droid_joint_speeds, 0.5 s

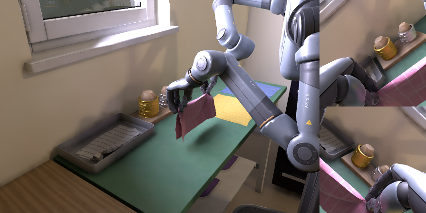R joints 93 43 -97 131 -132 90 -54, 374 -39 936, 6 -2 -100, 97 -22 6, 0, tips 16 44 123, 24 54 124, 6 55 125, -13 49 121. L joints -10 23 -25 141 8 -81 16, 431 145 936, 6 -3 -100, -95 32 -7, 0, tips 16 -42 124, 24 -54 124, 6 -53 126, -13 -47 121. Torso joints 690. Base. Camera 182 950 1344, 34 -84 -43, -93 -36 -3

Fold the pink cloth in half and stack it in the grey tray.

[0.11, -0.43, 0.17, -0.48, 0.10, 0.14, -0.10, 0.99, 0.000, 0.000, 0.000, 0.000, 0.000, 0.000, 0.000, 0.000, 0.000, 0.000, 0.000, 0.000, 0.00, 0.10, 0.58, -0.03, 0.54, 0.13, -0.29, 1.00, 0.000, 0.000, 0.000, 0.000, 0.000, 0.000, 0.000, 0.000, 0.000, 0.000, 0.000, 0.000, 0.000, 0.000, 0.000, 0.000]
